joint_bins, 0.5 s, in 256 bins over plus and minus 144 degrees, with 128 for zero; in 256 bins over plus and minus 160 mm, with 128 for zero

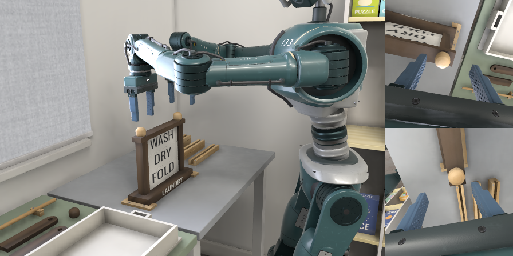R joints 82 43 -72 104 -92 104 168, 453 -185 297, 0 0 -100, 95 -32 0, 70. L joints 88 12 -77 69 83 -101 -145, 540 44 298, 0 0 -100, 36 93 0, 70. Torso joints 485. Base. Camera 257 1141 560, 12 -96 -26, -99 -12 -2

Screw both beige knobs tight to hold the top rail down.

150 132 106 135 141 117 131 163 131 134 127 137 133 127 132 163 128 128 128 128
